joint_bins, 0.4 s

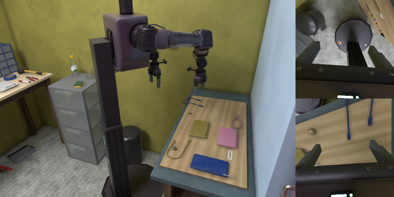R joints 84 6 -115 65 -64 5 29, 531 -33 996, 0 0 -100, 85 52 0, 110. L joints -32 2 -12 136 -19 -105 29, 273 146 1041, 0 0 -100, 0 -100 0, 110. Torso joints 945. Base. Camera -300 -1115 1650, 33 82 -47, 92 -40 -4

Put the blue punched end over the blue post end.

128 128 128 129 128 127 129 255 127 128 128 129 128 128 128 255 128 148 137 124
